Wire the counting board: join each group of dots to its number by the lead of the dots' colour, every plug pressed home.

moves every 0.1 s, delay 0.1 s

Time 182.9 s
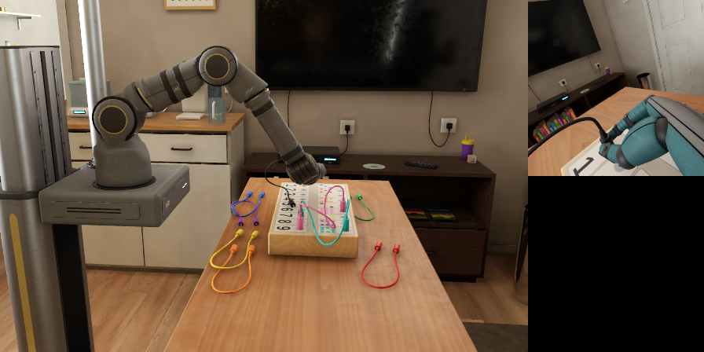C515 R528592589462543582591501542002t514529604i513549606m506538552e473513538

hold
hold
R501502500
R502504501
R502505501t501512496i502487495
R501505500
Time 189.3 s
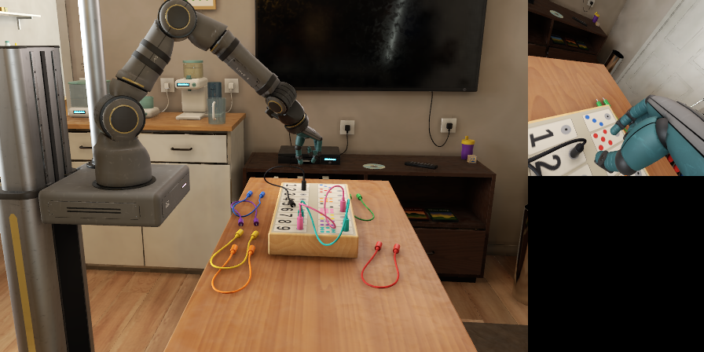C515 R529579584493599515591500541016t513519605i513559605m505536562e447487553

hold
hold
hold
hold
R497500498496501498500
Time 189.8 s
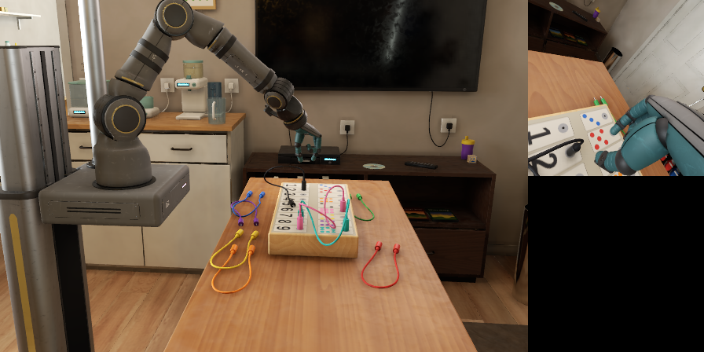C515 R529578584495599511591500541016t513519605i513559605m505536562e446487554

R494499496491502496500
R490499494485504494500
R488499492481505492500
R487500491479506492500
R487499491477506491500
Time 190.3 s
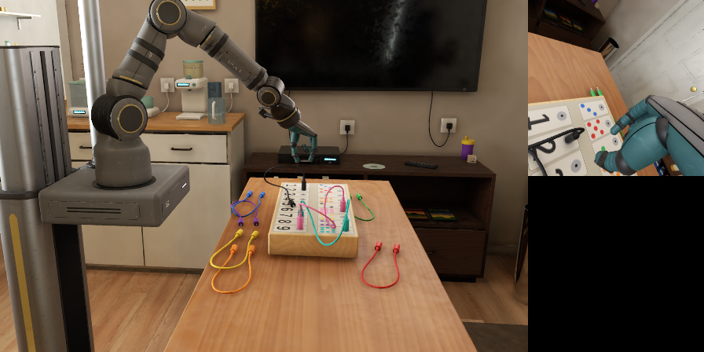C515 R526578582501600495593500538016t513519605i513559605m505536562e441486558

R487499491477506492500
R488497491476506491500
R488497491476506492500
R488497491476506492500
R488498491476506492500
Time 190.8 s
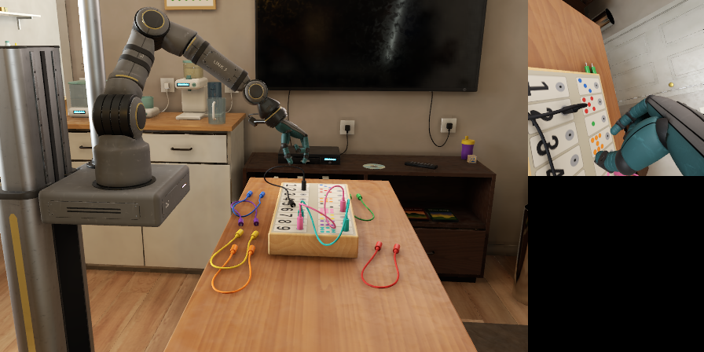C515 R521578578510593464595501530016t513519605i513559605m505536562e426492578

R488501491476506493500
R488508491476506493500
R488516491476506494500
R489527489477506495500
R491534487479505496500e483571523
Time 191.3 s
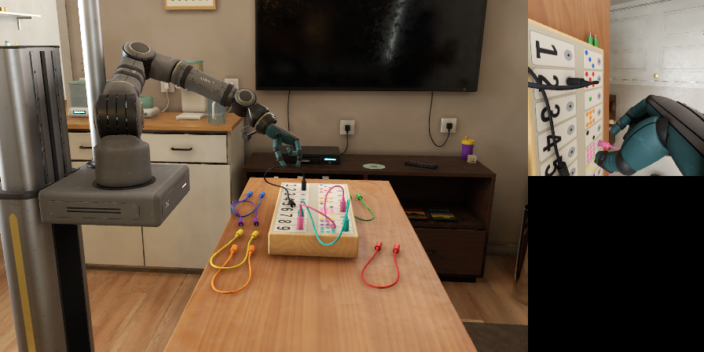C515 R516580574514575436598500522016t513519605i513559605m505536562e412512596

R494537482484504497500e493559515
R498535478489503498500e500545509
R501528476494502499500
R502521477
R502513484
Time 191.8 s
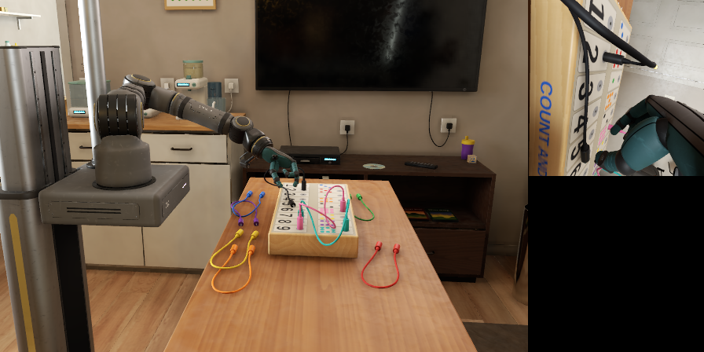C515 R515593566513561422599500517016t513519605i513559605m505536562e409534603

hold
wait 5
R501500499
hold
hold
R501504494500497500500
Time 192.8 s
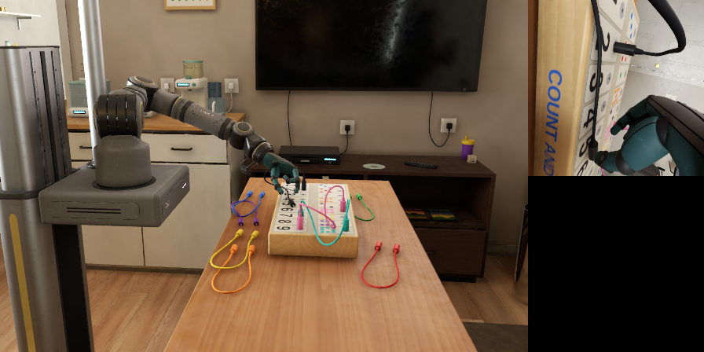C515 R515595563513561422599500517016t513519605i513559605m505536562e411536603

R501508489499494500500
R501511485499491500500
R501512484499491500500
R501511485
R502510487500496500500
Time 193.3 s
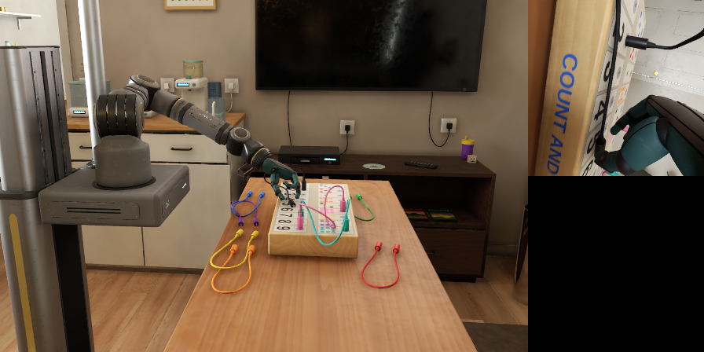C515 R516599558521560423597500526016t513519605i513559605m505536562e413535603

R502507491
hold
R501501497
hold
hold
hold
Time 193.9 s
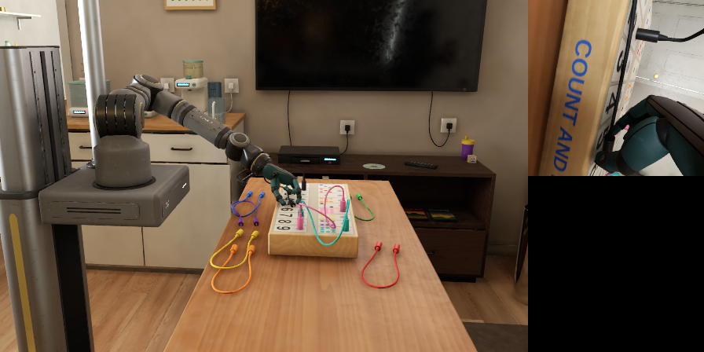C515 R516601556522560423596500528016t513519604i513559605m505536562e414535603

Rt500505500i500497500
hold
Rt500505500i500496500
Rt500505500i500496500
Rt500504500
Rt500505500i500496500
